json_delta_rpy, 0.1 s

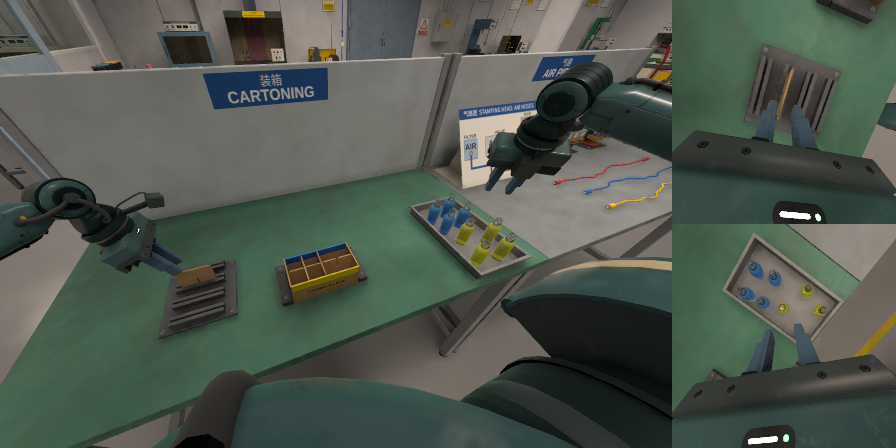R 362 -538 231, 25 -25 -94, -70 -71 1, 29. L 534 175 103, 1 -35 -94, -100 -3 0, 21. Base. Head -23 41. Camera 107 -33 496, 69 -29 -66, -39 -92 0

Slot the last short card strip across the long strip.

{"left": {"position": {"x": 0.2, "y": 0.2, "z": -1.2}}}
